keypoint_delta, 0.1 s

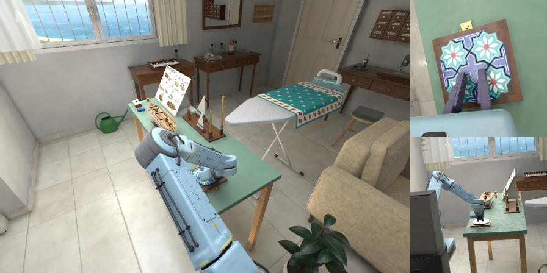R 24 685 663, -31 79 53, 86 0 51, 22. Base. Camera 723, 0 58 82, 100 0 0

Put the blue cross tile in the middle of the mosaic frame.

R500499500492500495508500505 B500500500
